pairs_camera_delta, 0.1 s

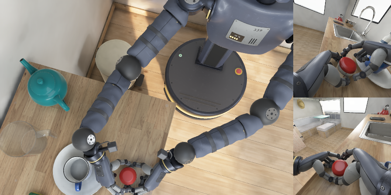R -71 275 986, 61 24 76, -7 97 -24, 72, tips 15 3 124, 23 90 125, 6 90 125, -10 41 66, -22 39 60. L -59 285 1019, -83 1 55, 15 -96 24, 59, tips 15 -8 124, 24 -82 126, 6 -83 125, -10 -40 66, -21 -39 59. Camera 1990, 1 -24 -97

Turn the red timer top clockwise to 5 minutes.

R: position x=+0 y=+1 z=+0 grip=-10 thumb thumb_x=+0 thumb_y=+6 thumb_z=+0 index index_x=+0 index_y=-4 index_z=+0 middle middle_x=+0 middle_y=-4 middle_z=+0 ring ring_x=+0 ring_y=+0 ring_z=+0 little little_x=+0 little_y=+0 little_z=+0 | L: position x=+0 y=+1 z=+1 rotation rx=+0.1 ry=-0.2 rz=+0.1 grip=-18 thumb thumb_x=+1 thumb_y=-28 thumb_z=-4 index index_x=-1 index_y=+11 index_z=-1 middle middle_x=+0 middle_y=+13 middle_z=-3 ring ring_x=+0 ring_y=+0 ring_z=-3 little little_x=+1 little_y=+0 little_z=-3
